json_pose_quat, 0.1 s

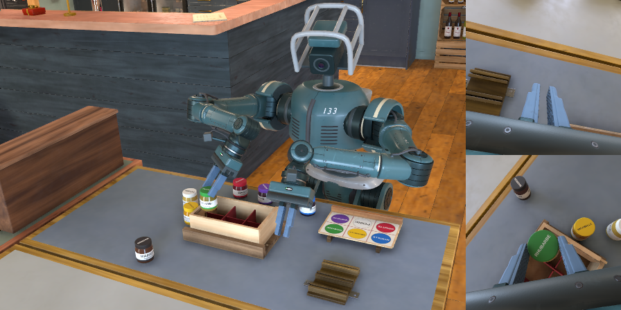R 557 -87 155, 50 -31 -81, -54 -84 -1, 46. L 608 201 136, 61 13 -78, 21 -98 0, 13. Base. Camera 1530 836 840, -70 -59 -40, -63 78 -5
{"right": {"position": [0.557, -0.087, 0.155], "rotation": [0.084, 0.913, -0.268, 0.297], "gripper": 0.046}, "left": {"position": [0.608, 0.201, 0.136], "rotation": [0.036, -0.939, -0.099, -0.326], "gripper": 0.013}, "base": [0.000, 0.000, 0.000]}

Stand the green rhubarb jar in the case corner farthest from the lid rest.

{"right": {"position": [0.558, -0.091, 0.143], "rotation": [0.084, 0.912, -0.268, 0.297], "gripper": 0.034}, "left": {"position": [0.607, 0.201, 0.136], "rotation": [0.036, -0.939, -0.099, -0.327]}}
